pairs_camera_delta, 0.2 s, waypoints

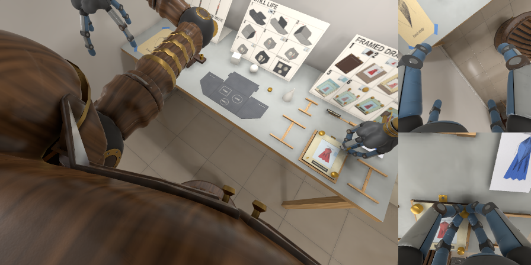R 691 67 749, -1 42 91, 17 89 -41, 16, tips 0 -18 179, 18 0 179, 5 18 178, -19 0 179. L -358 -397 661, 0 43 90, 89 41 -20, 195, tips 0 110 179, 110 0 179, 0 -110 179, -110 0 179. Base. Camera 743, 0 -43 -90

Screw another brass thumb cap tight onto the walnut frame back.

R: position x=-1 y=+1 z=+0 rotation rx=-0.5 ry=+0.1 rz=-0.4 grip=-15 thumb thumb_x=+0 thumb_y=+18 thumb_z=-10 index index_x=-25 index_y=-1 index_z=-15 middle middle_x=-14 middle_y=-25 middle_z=-16 ring ring_x=+26 ring_y=-2 ring_z=-17 | L: position x=+0 y=+0 z=+0 rotation rx=+0.0 ry=+0.1 rz=+0.0 | base forward=+0 left=+0 turn_left=+0.0
